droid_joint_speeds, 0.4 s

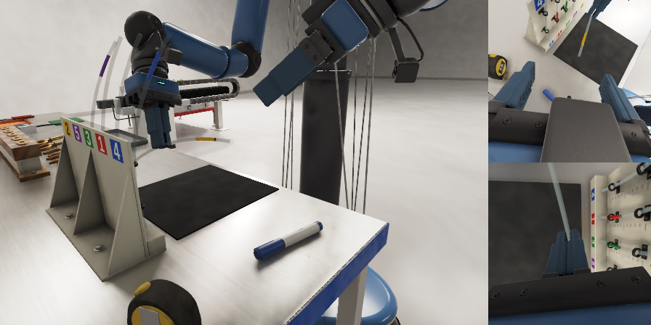R joints 31 10 97 22 -92 90, 523 -382 988, 39 20 -90, 84 -48 26, 5. L joints -20 51 39 50 -84 -86, 627 -159 1094, -16 -75 -64, -98 21 0, 94. Torso joints 816. Base. Camera 1044 -149 1133, -93 -13 -33, -13 99 -3

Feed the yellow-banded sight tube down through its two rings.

[0.61, -0.22, 0.43, 0.91, 0.13, 0.10, 1.00, 0.00, -0.02, 0.04, 0.00, -0.01, 0.02, 0.00, 0.000, 0.000, 0.000, 0.000]
